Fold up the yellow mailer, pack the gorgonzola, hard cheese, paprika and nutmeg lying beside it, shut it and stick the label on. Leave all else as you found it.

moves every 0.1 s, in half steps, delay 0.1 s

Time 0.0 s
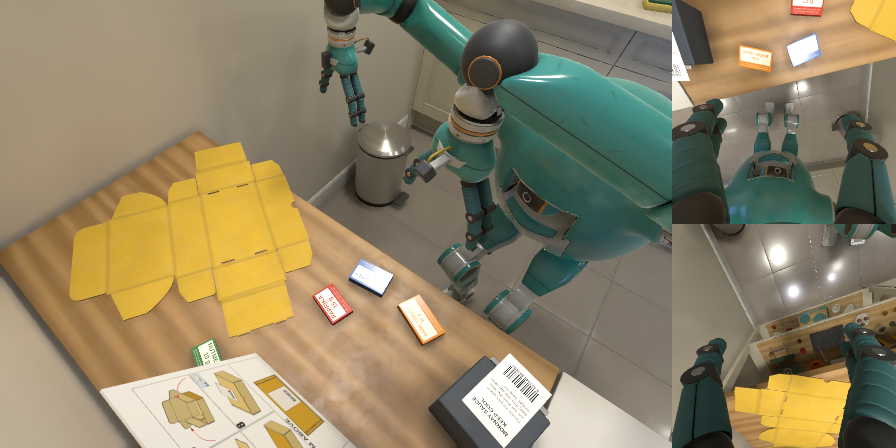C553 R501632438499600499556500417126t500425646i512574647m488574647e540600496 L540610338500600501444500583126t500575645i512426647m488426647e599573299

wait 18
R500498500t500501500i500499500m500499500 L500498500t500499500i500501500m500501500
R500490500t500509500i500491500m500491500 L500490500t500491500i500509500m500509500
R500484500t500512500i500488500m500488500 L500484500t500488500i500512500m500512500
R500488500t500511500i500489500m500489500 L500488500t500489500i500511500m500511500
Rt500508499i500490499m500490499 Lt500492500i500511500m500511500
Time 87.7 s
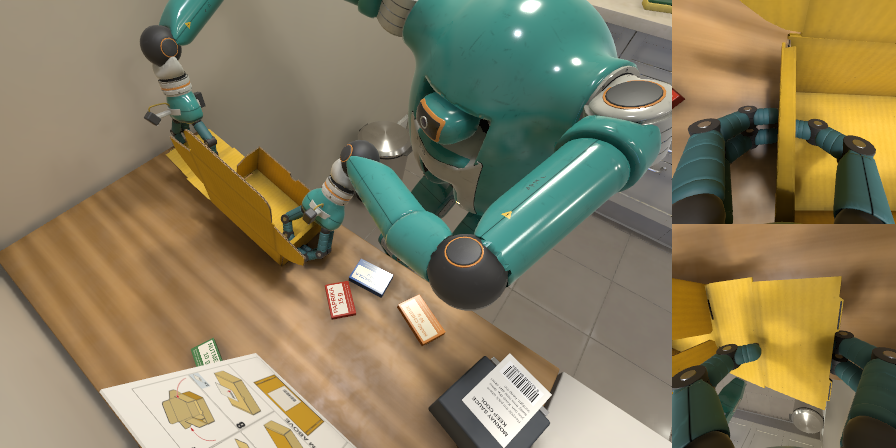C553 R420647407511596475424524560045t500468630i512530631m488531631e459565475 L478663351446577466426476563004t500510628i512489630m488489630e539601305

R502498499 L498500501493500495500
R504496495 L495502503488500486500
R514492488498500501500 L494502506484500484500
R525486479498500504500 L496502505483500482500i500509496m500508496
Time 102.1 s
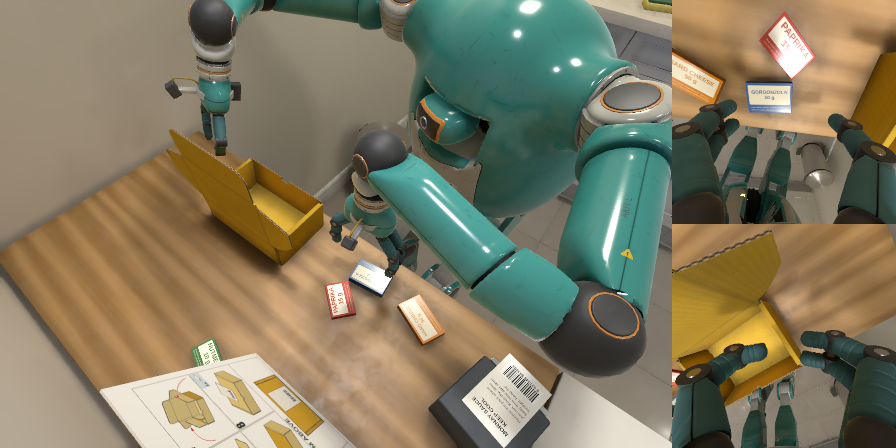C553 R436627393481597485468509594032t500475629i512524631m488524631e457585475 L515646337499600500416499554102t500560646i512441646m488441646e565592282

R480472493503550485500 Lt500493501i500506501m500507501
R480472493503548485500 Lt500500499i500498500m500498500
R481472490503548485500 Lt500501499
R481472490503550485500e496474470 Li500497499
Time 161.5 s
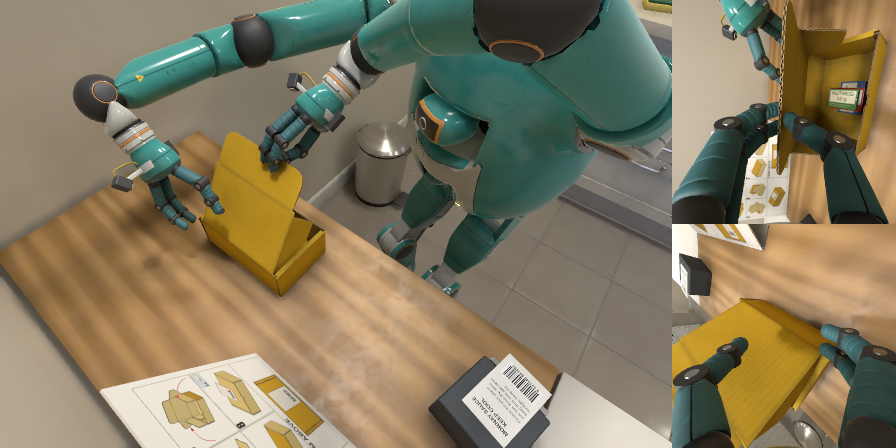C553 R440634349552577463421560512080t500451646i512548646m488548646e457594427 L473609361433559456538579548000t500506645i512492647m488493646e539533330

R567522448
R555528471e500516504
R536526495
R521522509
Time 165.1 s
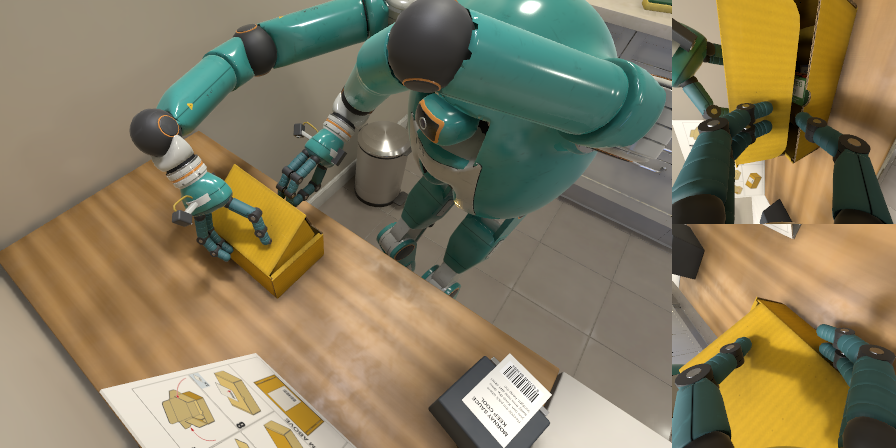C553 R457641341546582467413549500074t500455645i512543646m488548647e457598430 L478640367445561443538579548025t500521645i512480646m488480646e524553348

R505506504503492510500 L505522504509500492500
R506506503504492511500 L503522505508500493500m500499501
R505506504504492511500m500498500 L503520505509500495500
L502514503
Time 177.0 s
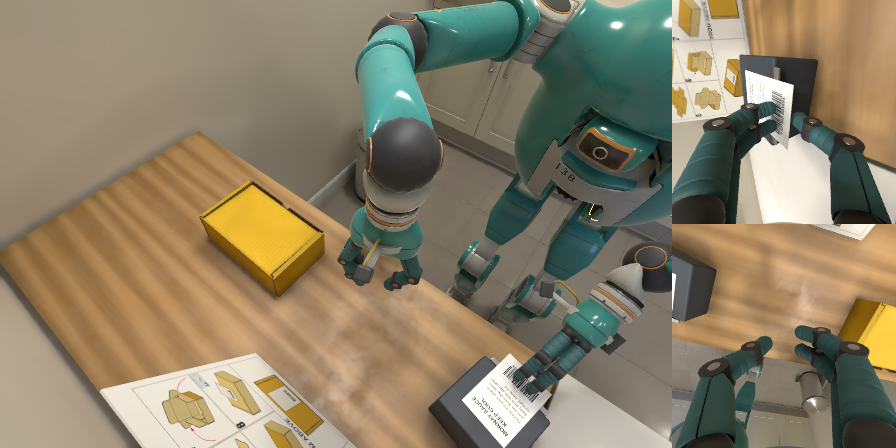C553 R514621314499600497408500540024t500478646i512520647m488519647e522574389 L574648285437561452549579537014t500516646i512484647m488485647e658568276

Lt500495500i500505500m500506500
Lt500495500i500505500m500501499
Lt500495500i500506500m500500499
Lt500495500i500501500
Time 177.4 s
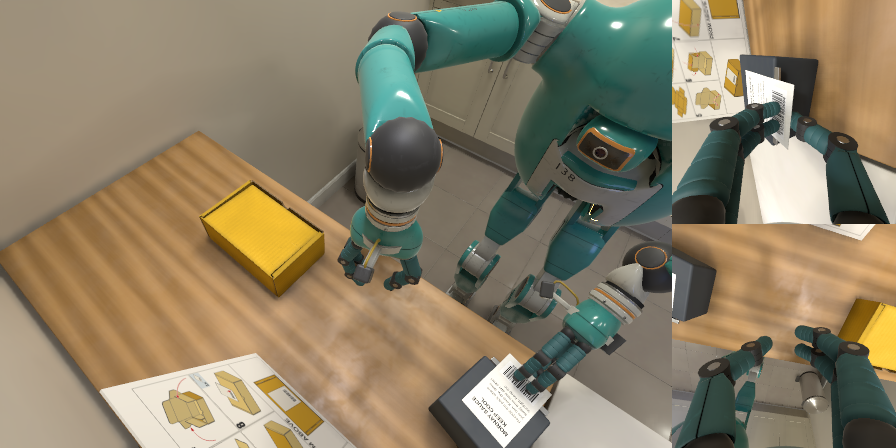C553 R514621314499600497408500540024t500478646i512520647m488519647e522574389 L574648285437561452549579537005t500511646i512488647m488488647e658568276

Lt500498499i500504498m500505499
Lt500495497i500507497m500507498
Lt500494496i500509496m500509497
hold
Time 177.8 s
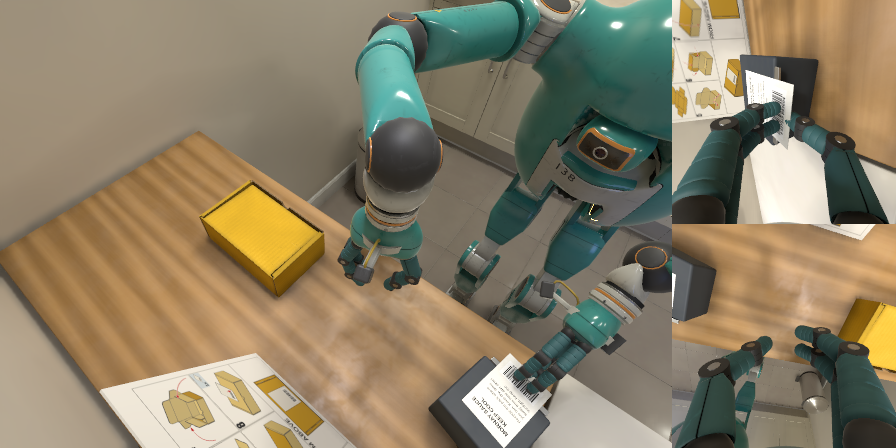C553 R514621314499600497408500540024t500478646i512520647m488519647e522574389 L574648285437561452549579537002t500508645i512489647m488489647e658568276

hold
Lt500496498
hold
hold
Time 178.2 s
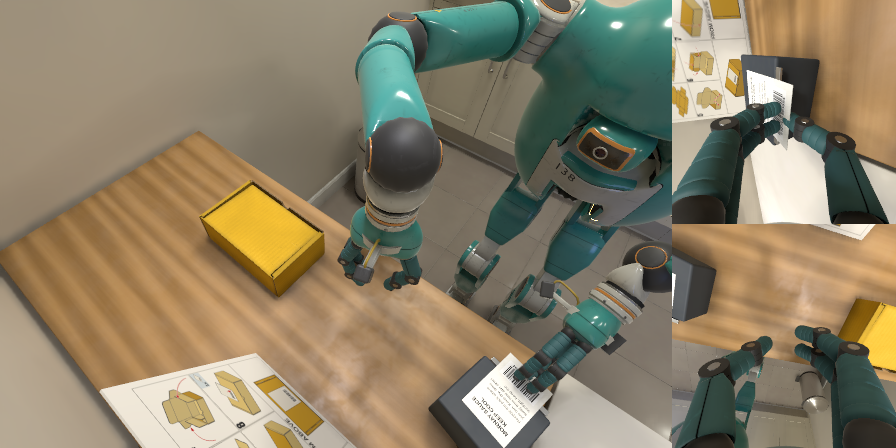C553 R514621314499600497408500540024t500478646i512520647m488519647e522574389 L574648284437561452548579537001t500508644i512489647m488489647e658568276

hold
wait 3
L501490502
L501474502
L501462502
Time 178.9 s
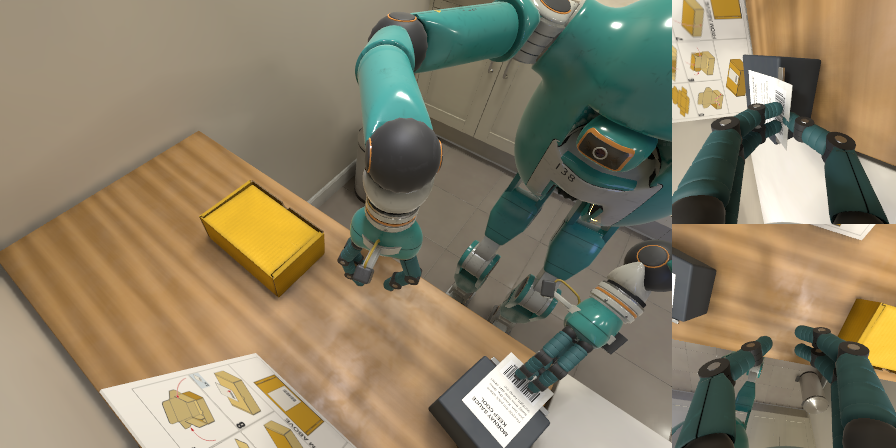C553 R514621313499600497408500540024t500478646i512520647m488519647e522574389 L574646284437561452549579537000t500507644i512492646m488491646e659567276

L502454503
L500448500i500502499m500503499e510454510
L499442498e515454510
L499424498e523446512
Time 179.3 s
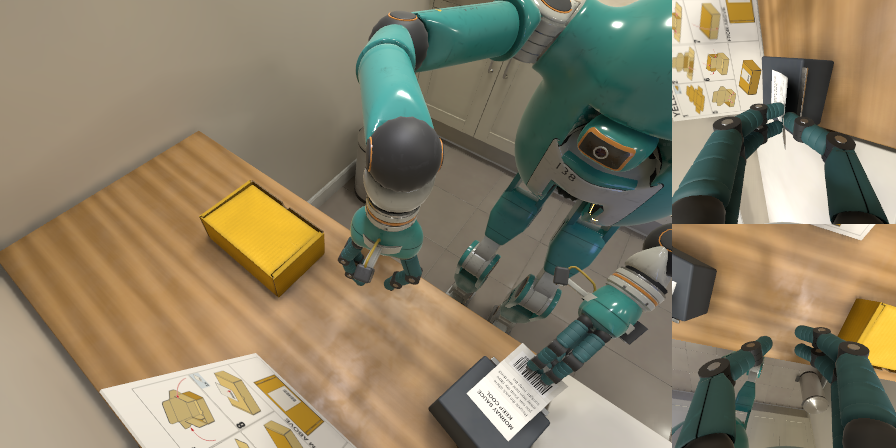C553 R514621313499600497408500540024t500478646i512520647m488519647e522574389 L574634285437561452549579537000t500507644i512493645m488493646e662557278

L502416499
L500438500
L501484502
hold
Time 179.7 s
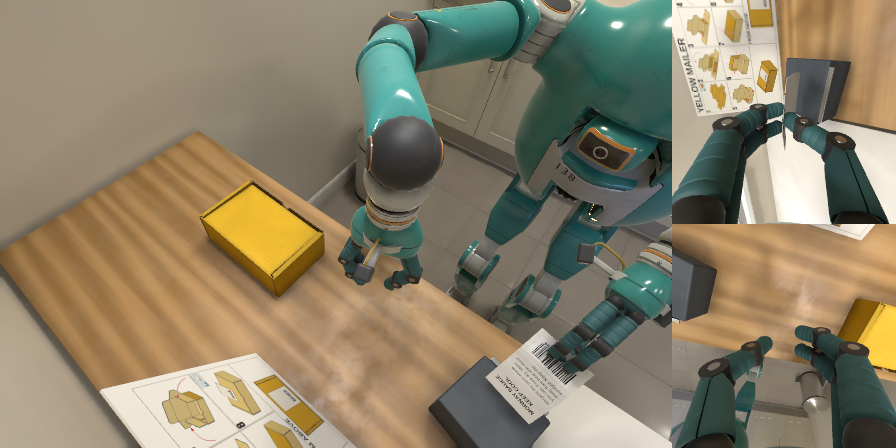C553 R514621314499600497408500540024t500478646i512520647m488519647e522574389 L574622285437562452549579538000t500507644i512493645m488493646e666549280

hold
hold
hold
hold
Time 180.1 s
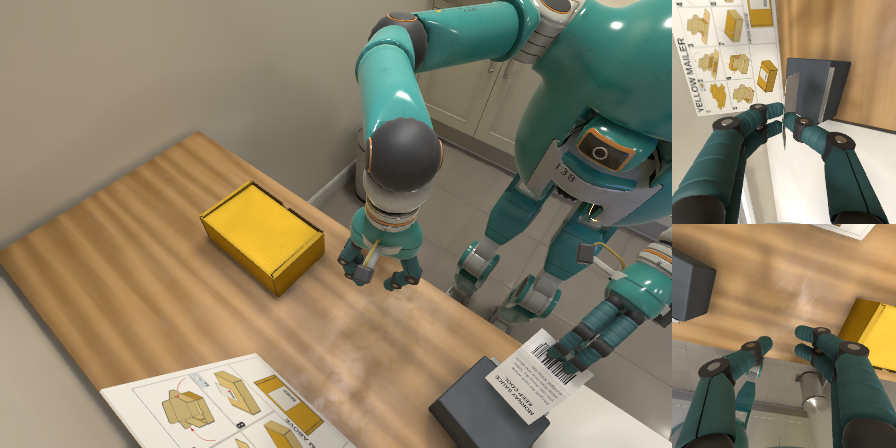C553 R514621314499600497408500540024t500478646i512520647m488519647e522574389 L574622285437562452549579538000t500507644i512493645m488493646e666549280

L500502500
hold
hold
hold
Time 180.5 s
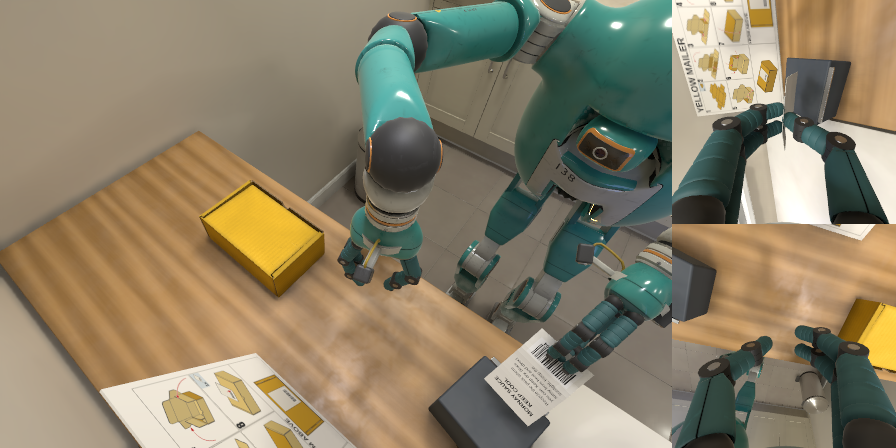C553 R514621314499600497408500540024t500478646i512520647m488519647e522574389 L574622285437562452549579538000t500507644i512493645m488493646e666549280

B500499500
B501496500
B501491500
B501486500
B501482501
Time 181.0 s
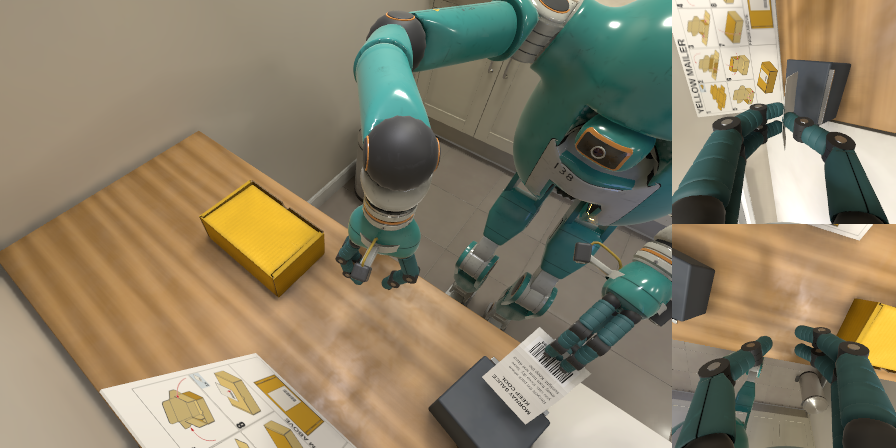C553 R512621315499600497408500540024t500478646i512520647m488519647e519574391 L572622286437562452549579538000t500507644i512493645m488493646e664549282

B502479501
B503475500
B503472500
Li500502500 B503469501
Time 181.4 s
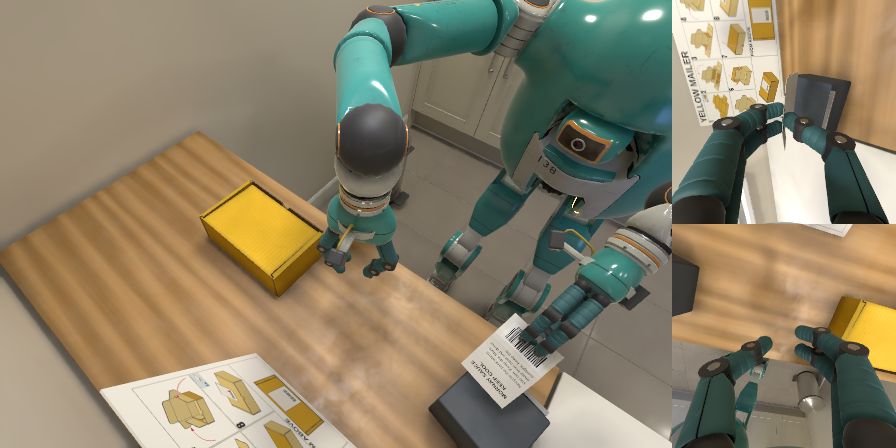C553 R505621319499600497408500540024t500478646i512520647m488519647e513574395 L566622291437561452549579538000t500507644i512493645m488493646e657549286

B503467501
Lm500504499 B503465501
Li500503499 B503464501
Lt500496499 B504463501
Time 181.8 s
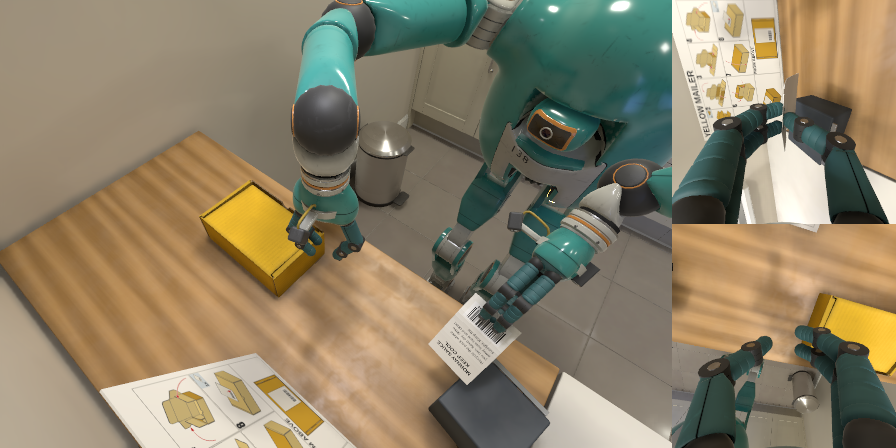C553 R493621327499600497408500539024t500478646i512520647m488519647e501574403 L554622299437561452549579538000t500507644i512492646m488493646e646549294

B504463501
B503463501
Lt500495498i500504498m500504498 B503465501
Li500504499m500505498 B503466500
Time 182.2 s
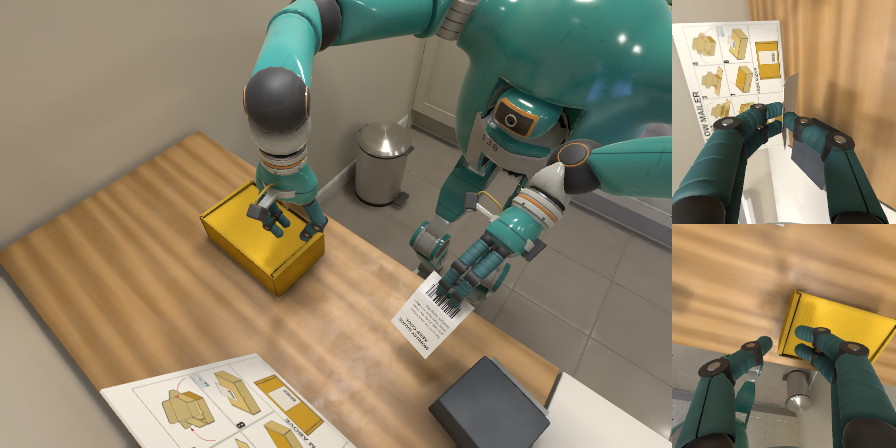C553 R480621336499600497408500539024t500478646i512520647m488519647e488574412 L540622308438562452548579538000t500507644i512492646m488493646e633549304

B503468500
L500502500 B503471501
B503474501
B502478501
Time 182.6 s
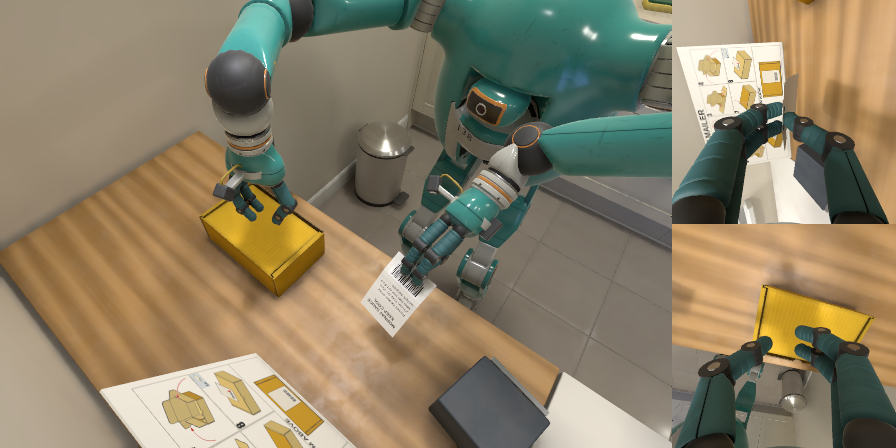C553 R468621344499600497408500539024t500478646i512520647m488519647e476574420 L528622316438562452548579538000t500507644i512493646m488493646e621549312

B501482500
B501485500
B501489500
B501494500
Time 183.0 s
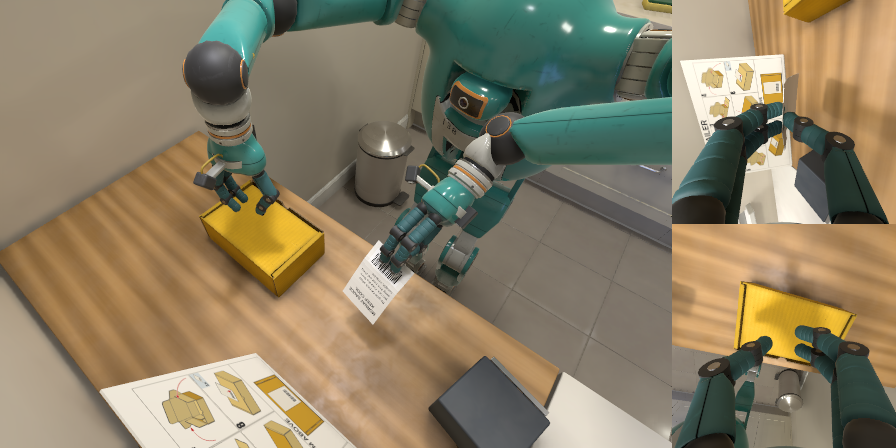C553 R461621349499600497408500539024t500478646i512520647m488519647e469574425 L522622321438562452548579538000t500507644i512493646m488493646e614550317

hold
hold
hold
hold
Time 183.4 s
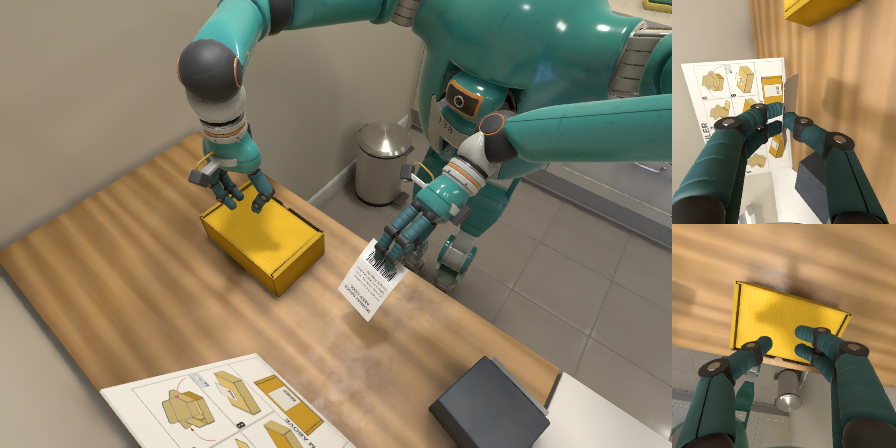C553 R460621350499600497408500539024t500478646i512520647m488519647e467574425 L521622321438562452548579538000t500507644i512493646m488493646e613550317

hold
R464504514500512500500 L463500528
R428508527500524500500 L427500553
R411512535500528500500 L411502565
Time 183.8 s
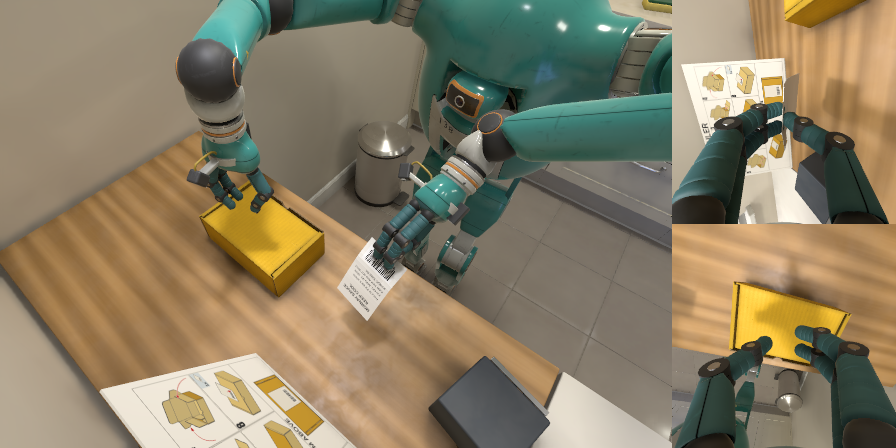C553 R455621352498600497410500545024t500478646i512520647m488519647e466574427 L515622325438561452548579538000t500507644i512493646m488493646e603550320

R413510534500528500500 L412500567498496501500e395500546
R417508532500526500500 L415500565498492504500
R423508530500524500500 L415498565496490505500
R451506519499516503500 L415500565496488505500
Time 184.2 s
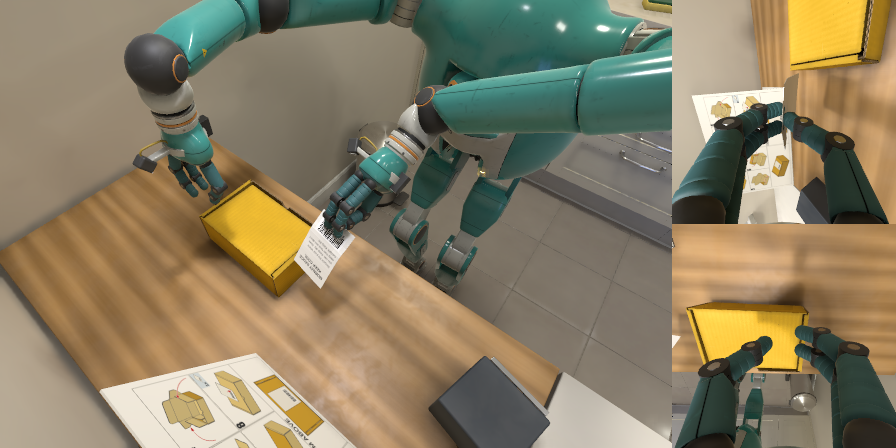C553 R438623358499600497420501560024t500478646i512520647m488519647e465575429 L498622338439560449546580539000t500507644i512493646m488493646e586551328

L415502565496488505500
L415502565496488505500
R502500499500500500500 L415500565494488506500
R500500500 L413500566494486506500
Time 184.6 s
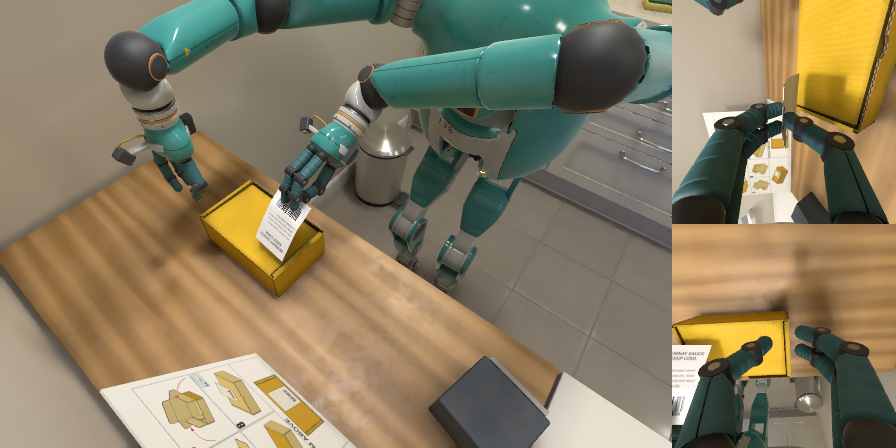C553 R432624361498600497425500566024t500478646i512520647m488519647e465575430 L479622352442557442540582540000t500507644i512493646m488493646e566557345

L419500560496488505500
L452500537498494504500
L485500511
hold
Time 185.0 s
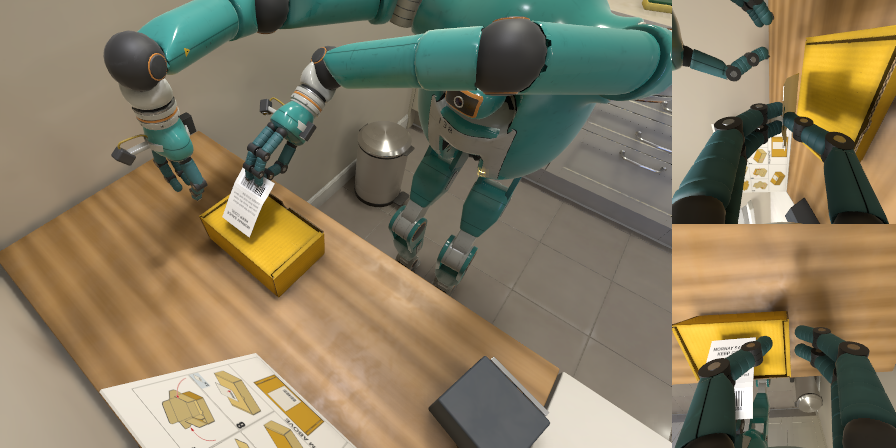C553 R432624361498600497425500566024t500478646i512520647m488519647e465575430 L463622364446553435534585541000t500507644i512493646m488493646e553565364

hold
hold
hold
hold
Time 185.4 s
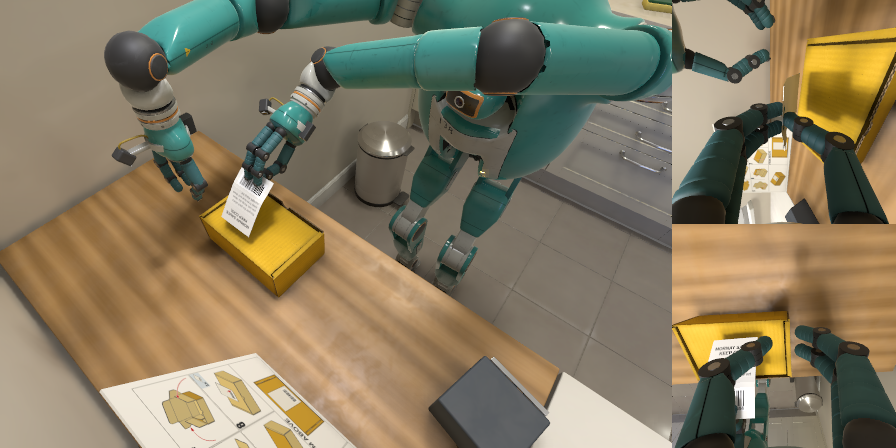C553 R432624361498600497425500566024t500478646i512520647m488519647e465575429 L463622364445553435534585541000t500507644i512493646m488493646e554565364

R501502502
hold
hold
hold
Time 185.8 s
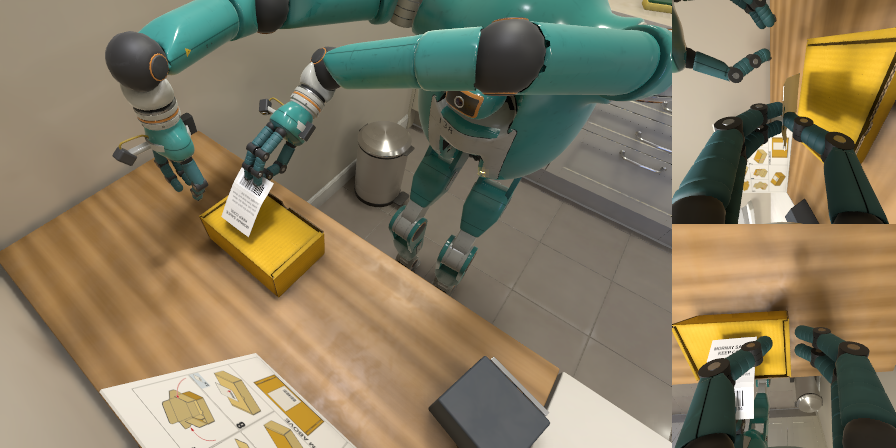C553 R432625361498600497425500566024t500478646i512520647m488519647e465576430 L463622364445553435534585541000t500507644i512493646m488493646e554565364

R510506497 L492512493500502500500
R519512494 L485524490
R523514492500498500500 L489532493500502500500
R524514493 L497532499
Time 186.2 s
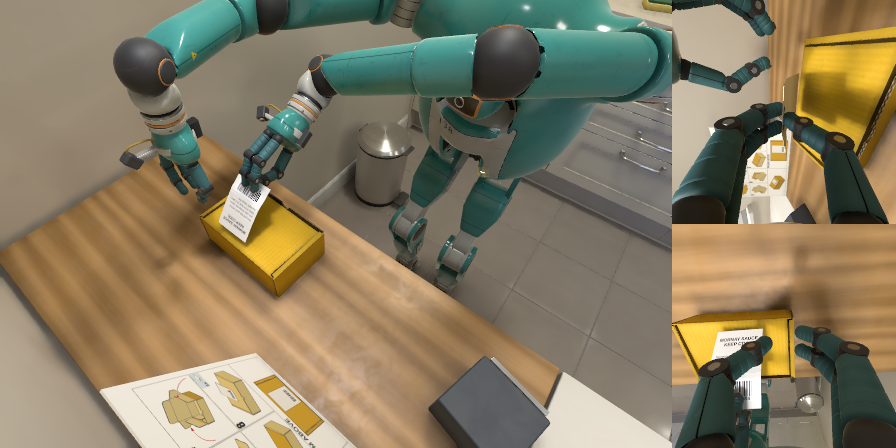C553 R435626360498600497424500565024t500478646i512520647m488519647e465576430 L461626362445553436534585540000t500507644i512493646m488493646e553567364

R524514493 L507530508
R524514493 L513526515
R524514493 L514528517502500496500
R526514492502498499500 L513532515506500494500
